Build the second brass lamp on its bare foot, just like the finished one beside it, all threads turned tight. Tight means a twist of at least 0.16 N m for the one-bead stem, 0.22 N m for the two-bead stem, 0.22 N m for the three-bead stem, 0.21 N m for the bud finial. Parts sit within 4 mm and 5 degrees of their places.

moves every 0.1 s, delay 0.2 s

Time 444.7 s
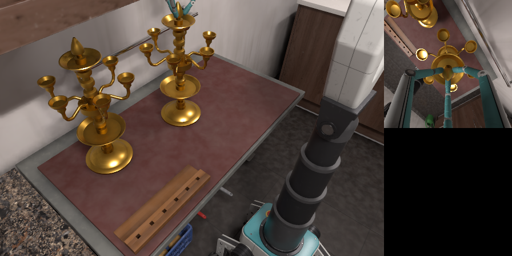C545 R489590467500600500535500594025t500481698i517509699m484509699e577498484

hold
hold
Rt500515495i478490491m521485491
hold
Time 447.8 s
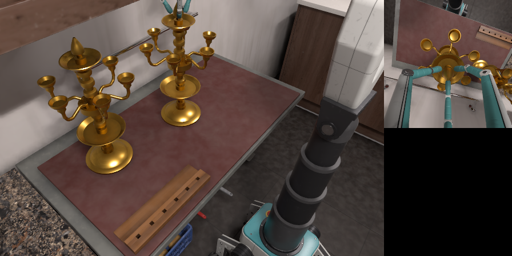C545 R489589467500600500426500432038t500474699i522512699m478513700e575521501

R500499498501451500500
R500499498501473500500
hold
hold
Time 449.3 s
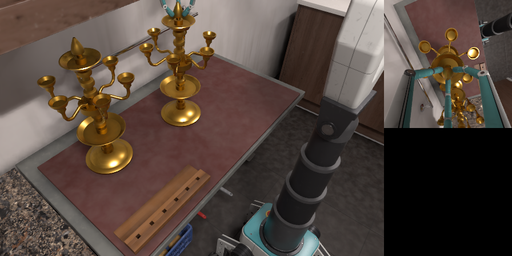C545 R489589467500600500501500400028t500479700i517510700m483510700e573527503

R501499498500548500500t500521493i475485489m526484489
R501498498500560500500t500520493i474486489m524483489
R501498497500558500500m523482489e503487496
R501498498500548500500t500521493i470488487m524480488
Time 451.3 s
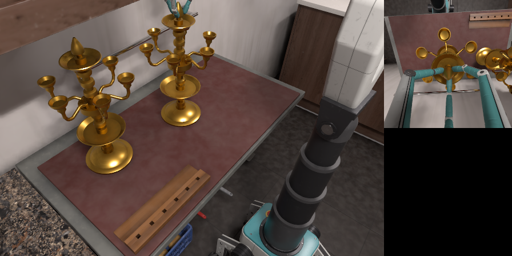C545 R489590467499600500404499473024t500482698i518507699m487512699e576518500

hold
hold
Rt501518494i473490489m521481490
Rt500504499i493498498m505494498
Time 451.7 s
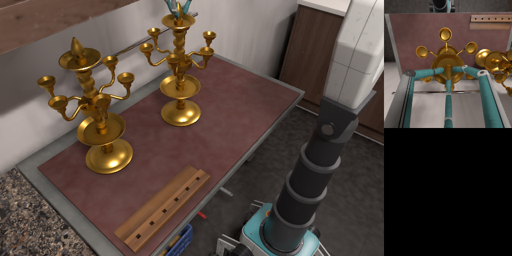C545 R489590467499600500406499467024t500481698i517508699m486510699e575518501

Rt500499500i501500500m499500500
Rt500499500i500501500m498500500
Rt500498500i501501500m498500500
Rt500498500i501502500m498500500
Rt500494500i505504500m493503500
Ri504504500m493502500
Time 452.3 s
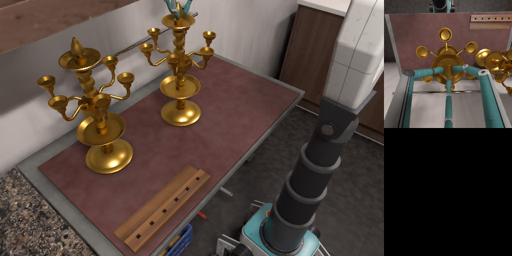C545 R489590467500600500405499468030t500479699i520509699m483512699e575518501

Rt500496501
hold
R501496497
R501486498
R501472497
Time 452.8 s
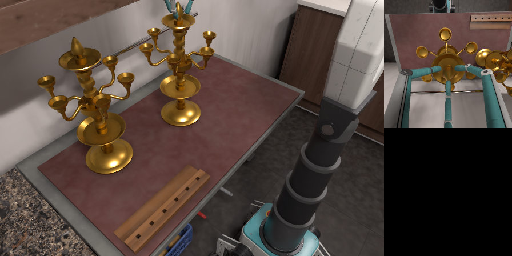C545 R489590467500600500405499468042t500473699i524513699m476514699e575518500

R503455496e504480490
R509446489
R522447476
R536457462
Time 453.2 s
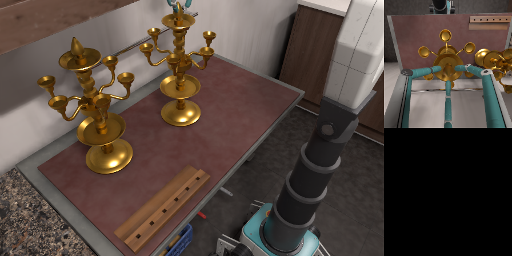C545 R490583467500600499405499468042t500473700i524513699m476514699e576516499

R547471452t500499500e524474499
R551485449e524477500
R551499448e521481501
R546509453e516488502
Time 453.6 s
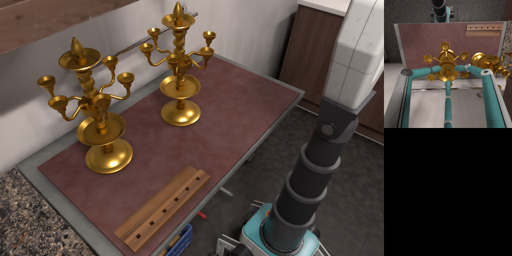C545 R499568458499600500405499468042t500473700i524513699m476514699e582506497

R536515462
R525517474
R514512485
hold
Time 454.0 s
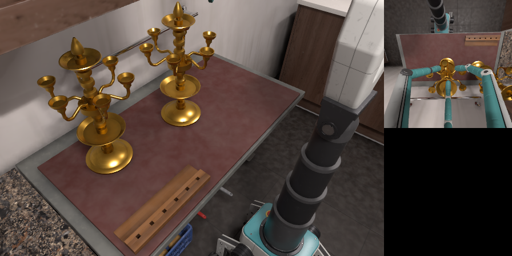C545 R514569442499600500405499468043t500472700i524513699m476514699e588500497

hold
hold
hold
hold
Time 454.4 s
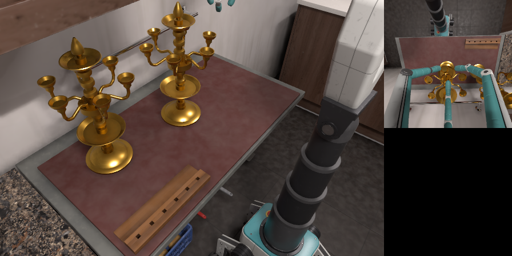C545 R518572439499600500405499468043t500472700i524513699m476514699e588501498

hold
hold
hold
R499500498
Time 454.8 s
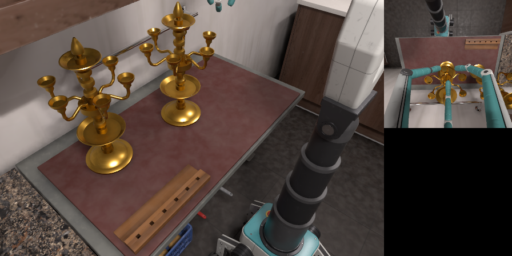C545 R518572439500600500405499468043t500472700i524513699m476514699e588501498

hold
hold
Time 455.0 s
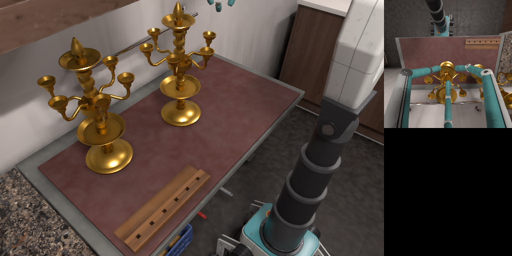C545 R518572439500600500405499468043t500472700i524513699m476514699e588501498

hold
hold
hold
hold
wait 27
done
